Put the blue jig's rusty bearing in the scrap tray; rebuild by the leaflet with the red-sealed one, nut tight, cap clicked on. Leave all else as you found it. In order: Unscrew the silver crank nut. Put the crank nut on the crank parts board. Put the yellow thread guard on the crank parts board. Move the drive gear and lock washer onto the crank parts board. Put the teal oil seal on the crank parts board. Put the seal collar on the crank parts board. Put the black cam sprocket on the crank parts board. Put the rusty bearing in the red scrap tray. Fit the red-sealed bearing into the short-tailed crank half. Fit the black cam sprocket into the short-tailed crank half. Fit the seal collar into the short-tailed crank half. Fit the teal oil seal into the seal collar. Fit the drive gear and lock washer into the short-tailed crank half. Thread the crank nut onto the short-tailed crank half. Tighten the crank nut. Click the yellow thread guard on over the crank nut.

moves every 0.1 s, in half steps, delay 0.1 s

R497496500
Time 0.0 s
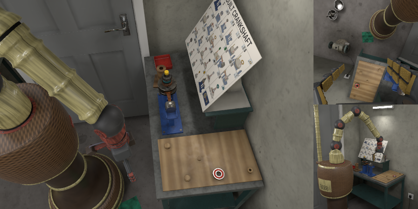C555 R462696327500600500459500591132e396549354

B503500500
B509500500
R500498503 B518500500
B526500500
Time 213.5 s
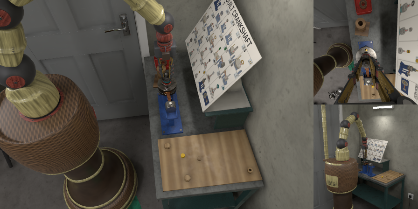C555 R498709442500600500600500507023e433561415

hold
hold
hold
R499498498500504500490
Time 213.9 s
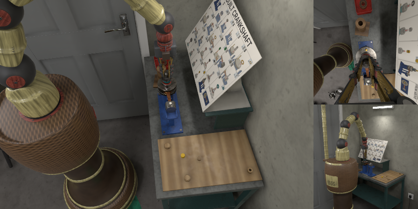C555 R498709442500600500600500507022e433561415

R499498498500524500500
R499498498500546500500
R499498496500556500500
R499498496500558500500
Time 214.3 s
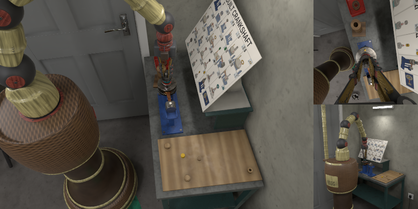C555 R498709443499600500598500482022e434561415

R499498496499560498500
R498498494499556498500
R498496494500536500500
hold
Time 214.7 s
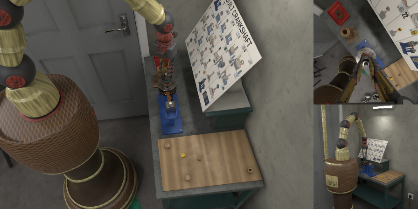C555 R498709443500600500586500449021e433561415

hold
R497496493498502501510
hold
hold
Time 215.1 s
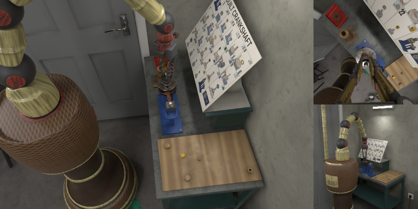C555 R498709443500600500585500447021e433561415

hold
hold
hold
hold
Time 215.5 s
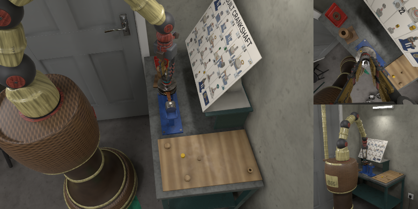C555 R498709442499600500585501447031e433561414

R500498500
R500498500500492500500
R499498498502460499500
R497496497502426499500
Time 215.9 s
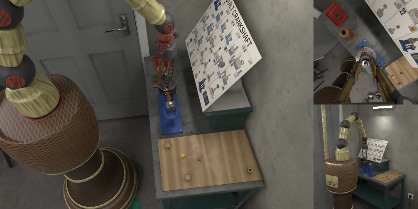C555 R498709442499600500587500451031e434561415

R497496497500408500500
R500496497500404500500
R500498497501402502500
R497498497501408502500
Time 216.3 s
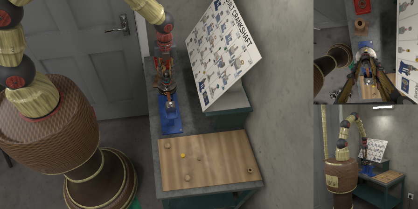C555 R498709442500600500597500523031e434561415

R497496497502442499500
R497496497502478499500
hold
hold
